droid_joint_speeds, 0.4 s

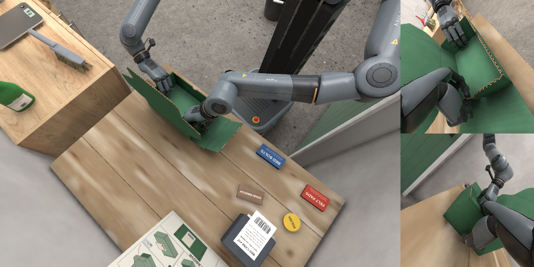R joints 49 39 -55 54 127 -62 -110, 618 -134 20, 21 35 -91, -21 93 31, 13, tips 15 35 122, 25 65 124, 6 63 124, -14 64 121. L joints 54 43 -73 88 56 -48 -8, 617 92 40, 13 29 -95, -42 88 21, 0, tips 17 -31 107, 24 -47 106, 6 -45 68, -13 -41 60. Torso joints 711. Base. Camera 783 318 754, -20 -27 -94, -76 65 -2

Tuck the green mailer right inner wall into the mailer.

[0.00, 0.00, 0.00, 0.00, 0.00, 0.00, 0.01, 1.00, 0.000, 0.000, 0.000, 0.000, 0.000, 0.000, 0.000, 0.000, 0.000, 0.000, 0.000, 0.000, 0.02, 0.01, -0.05, -0.01, 0.01, 0.04, 0.02, 1.00, 0.000, 0.000, 0.000, 0.000, 0.000, 0.000, 0.000, 0.000, -0.007, 0.000, -0.002, -0.004, -0.003, 0.000, 0.000, 0.000]
